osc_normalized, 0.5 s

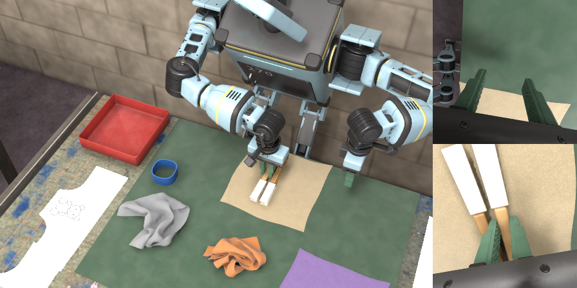R 457 121 881, -2 1 -100, -3 -100 -1, 15. L 417 360 948, -1 0 -100, 100 0 -1, 50. Base. Camera 1398 460 2158, -58 -31 -75, -44 90 -3

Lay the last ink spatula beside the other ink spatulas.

[0.000, 0.000, -0.002, 0.000, 0.000, 0.000, 0.45, 0.000, 0.000, 0.000, 0.000, 0.000, 0.000, 0.09, 0.000, 0.000, 0.000]
